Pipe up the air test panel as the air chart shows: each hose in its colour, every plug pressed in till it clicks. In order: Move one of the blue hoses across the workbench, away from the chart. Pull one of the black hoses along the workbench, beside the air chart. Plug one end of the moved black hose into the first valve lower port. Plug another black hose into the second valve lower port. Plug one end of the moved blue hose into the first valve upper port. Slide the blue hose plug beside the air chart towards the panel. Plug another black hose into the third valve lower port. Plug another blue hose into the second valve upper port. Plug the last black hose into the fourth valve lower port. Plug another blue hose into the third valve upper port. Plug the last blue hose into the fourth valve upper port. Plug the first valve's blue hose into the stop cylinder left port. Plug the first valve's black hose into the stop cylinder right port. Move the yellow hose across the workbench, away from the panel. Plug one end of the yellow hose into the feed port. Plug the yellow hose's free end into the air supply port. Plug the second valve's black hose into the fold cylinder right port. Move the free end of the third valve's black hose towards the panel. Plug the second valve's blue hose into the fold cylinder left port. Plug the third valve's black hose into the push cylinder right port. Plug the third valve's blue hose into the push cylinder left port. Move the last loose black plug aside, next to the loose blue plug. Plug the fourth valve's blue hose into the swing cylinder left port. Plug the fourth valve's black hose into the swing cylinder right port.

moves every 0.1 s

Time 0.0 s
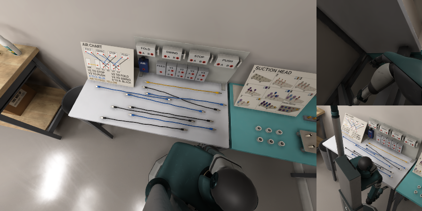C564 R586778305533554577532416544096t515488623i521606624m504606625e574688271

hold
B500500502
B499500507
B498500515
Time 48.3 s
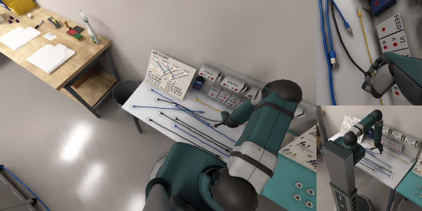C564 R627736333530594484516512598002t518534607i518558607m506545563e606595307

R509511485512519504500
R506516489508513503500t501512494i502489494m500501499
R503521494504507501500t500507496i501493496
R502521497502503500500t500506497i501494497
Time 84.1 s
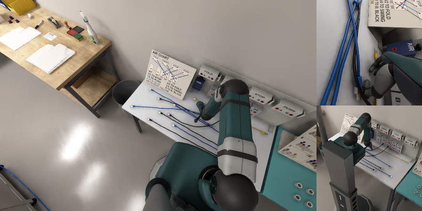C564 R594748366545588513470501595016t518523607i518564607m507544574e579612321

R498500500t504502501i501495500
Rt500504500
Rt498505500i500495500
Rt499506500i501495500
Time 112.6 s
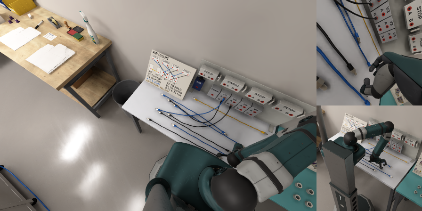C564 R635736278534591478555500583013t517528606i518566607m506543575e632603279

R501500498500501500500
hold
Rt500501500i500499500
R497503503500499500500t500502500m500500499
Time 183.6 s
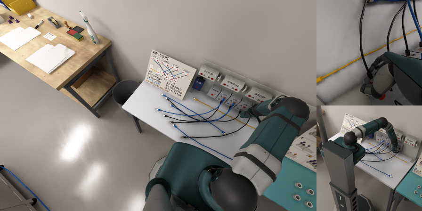C564 R677734342578563506439572532013t518528607i518566608m507544566e619606298

Rm500500506
R498499498m500499505
R495496494m500499504
R490490489m500499503
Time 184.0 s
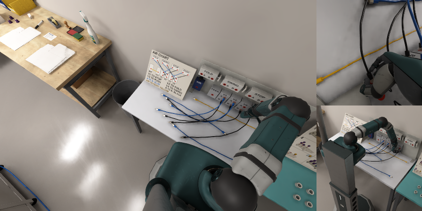C564 R677733341578562506439572532013t518527606i518567607m507544572e618605298

R485484484500501500500
R483478481501503501500
R482477481502506501500
R482484483505513502500
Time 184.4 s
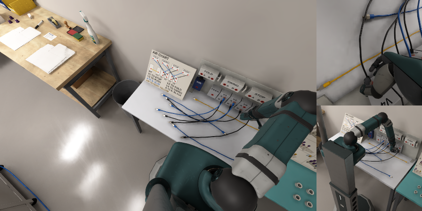C564 R669725333578563504440572536013t518527606i518567607m507543574e617592296

R482494485508520503500
R483503486511526505500
R484506487512528505500
R485507488513529506500
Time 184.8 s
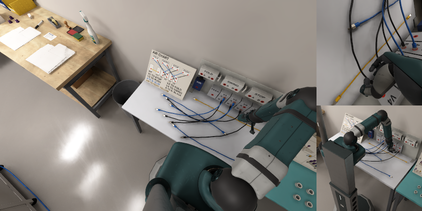C564 R662725327572568488454561565013t518527606i518567607m507543574e616588295

R485508488514529506500
R486508488513528506500
R486507488513526506500
R485507488514526506500
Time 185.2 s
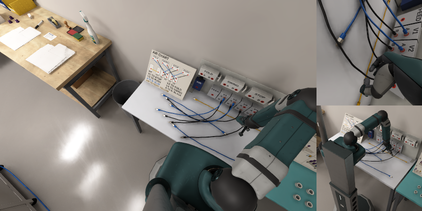C564 R655728321558577475481543588013t518527606i518567607m507543574e617588295

R483508487515527507500
R482509486515528507500
R481510485516528508500
R481510485516527508500
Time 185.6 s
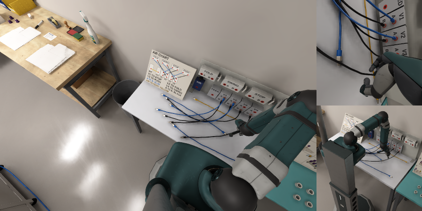C564 R647732315538589474516522596013t518527606i518567607m507543574e618590294

R482509485516526508500
R482509485516525507500
R483509485515523507500
R488507489511517506500
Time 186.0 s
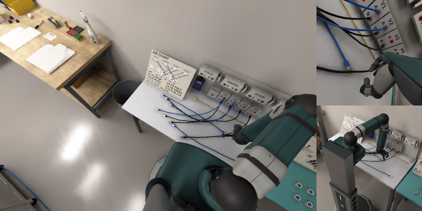C564 R639736309520597484549504587013t518527606i518567607m507543574e620595294

R492505493507511504500
R496502497504505502500
hold
R500500500500500500500
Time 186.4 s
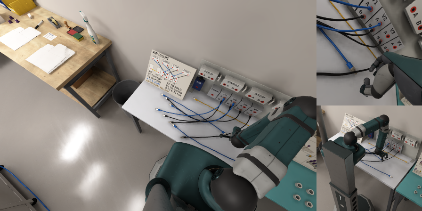C564 R636738308515598489558500582013t518527606i518567607m507543574e621597293

hold
hold
R495502505501499501500t499502500i500498500m500500499
R488505510501498501500t499500500i499500500m500501500
R481509516502497502500t500502500i500498500m500500499
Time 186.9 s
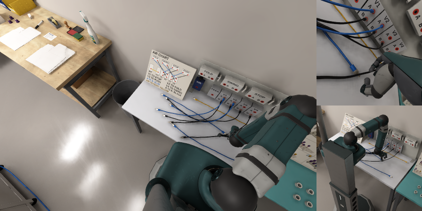C564 R633739311514599490556500583012t517528606i517566607m507543574e620598295

R479512519502497503500t500500501i500500501m499500500
R484514514t500502500i500498500
R491514507501499501500t500504500i500496500m500500501
R496512503t500502499i500497499m500501500
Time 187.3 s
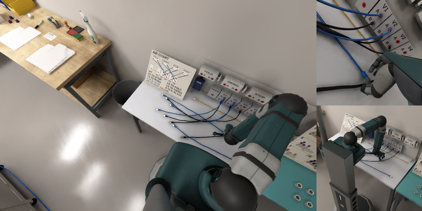C564 R627745315512599493554500584008t517531606i518563608m506543574e616604300

R499510502t501506498i501493497m500500498
R502506504t500499500i500498500m500501500
R505502506t501503499i501496499m500500499
R508500509t500498501i500501501m500500501
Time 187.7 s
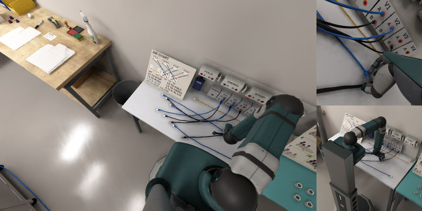C564 R629747317512599493554500584004t518533605i518560607m506544573e616607301

R509500510t500502500i500498500m500500499
R509500510m500500497
R509500510t500500501i500502501m500500501
R506502506499497498500
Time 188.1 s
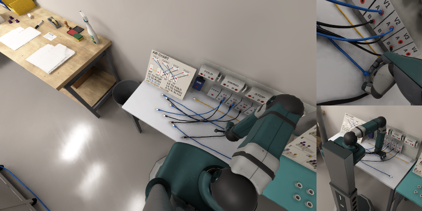C564 R633747321512599493554499584004t518533606i518560608m506543572e616606301

R503504503497492495500
R500503501495486491500m500500501
R499501501494482488500
R499500501494481485500
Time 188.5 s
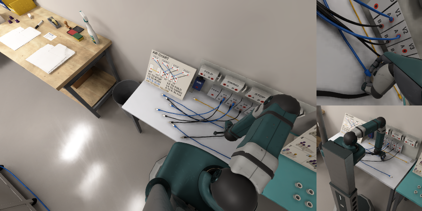C564 R633748322528595490535500594005t518532607i518562608m506543574e615608302

R499500500495481484500
R499500500496484485500i499500500
R499500500498487487500t500497501i499502500
R499501500499493492500i499503499
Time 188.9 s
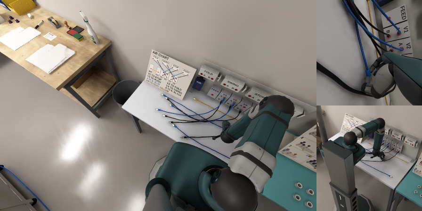C564 R634747322549587493514500599007t518531607i518563608m506543574e613612303

R500502500t499498499
R501503500i500501500
R500504500t500505500i500496500
Rt500504501
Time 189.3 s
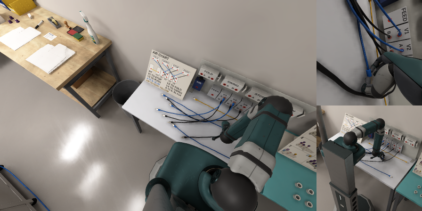C564 R634748323550586494513499599006t517532606i518563607m506543574e613613303

hold
R500503499t501500499i500498500
R500502499t502506497i501493497m500500498
Rt502512494i502488494m500500497
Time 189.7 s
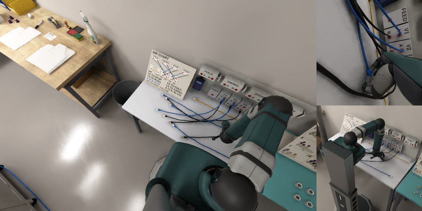C564 R634748322550587494513499599005t517533606i518562607m506543573e613613303

Rt502514493i502487493m500500497
Ri502488495m500500497
Rm500500497
Rm500500497
